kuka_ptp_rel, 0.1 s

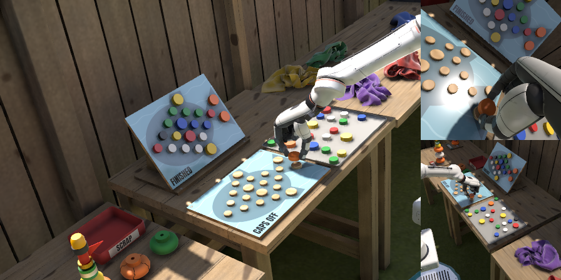R joints -37 3 117 -36 32 33, 526 320 884, 1 -1 -100, 96 29 0, 19, tips 21 39 176, 22 94 177, 9 64 89, -15 60 80, -31 59 72. Torso joints 374. Base. Camera -575 1289 1764, 75 -46 -47, -58 -80 -16

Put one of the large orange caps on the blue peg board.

GRIP(4.2)
